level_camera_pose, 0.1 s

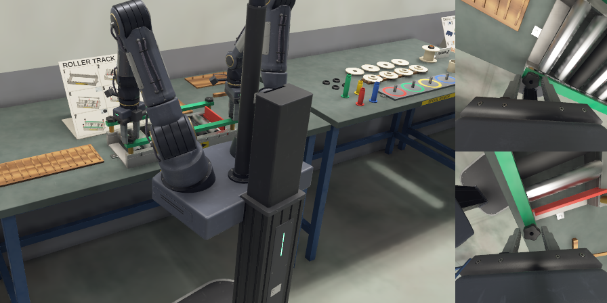R 75 861 1814, 0 100 0, -32 0 95, 43. L -283 862 1587, 0 100 0, 59 0 81, 43. Base. Camera 981, 3 49 87, 100 -6 0
R519715703500600500468500595043 L429716647500600500559500581043 B500500500

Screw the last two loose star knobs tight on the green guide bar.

R519715704500600500468500595029 L429715647500600500559500581029
